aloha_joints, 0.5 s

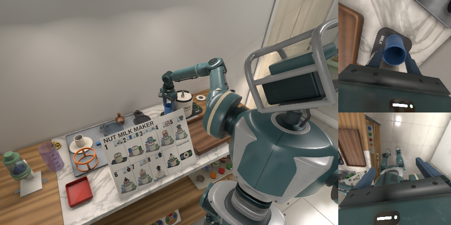R joints 160 24 -116 85 -30 106 -126, 333 -116 1419, 0 0 -100, 0 -100 0, 110. L joints 100 30 113 80 76 65 72, 258 668 961, 1 0 -100, 6 100 0, 56. Torso joints 483. Base. Camera -530 -31 1734, 59 52 -62, 66 -75 0
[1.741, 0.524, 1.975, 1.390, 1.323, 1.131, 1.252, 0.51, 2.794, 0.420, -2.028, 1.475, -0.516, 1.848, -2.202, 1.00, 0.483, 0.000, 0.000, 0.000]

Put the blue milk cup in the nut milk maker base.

[1.716, 0.534, 2.001, 1.373, 1.335, 1.116, 1.256, 0.46, 2.794, 0.420, -2.028, 1.475, -0.516, 1.848, -2.202, 1.00, 0.483, 0.000, 0.000, 0.000]
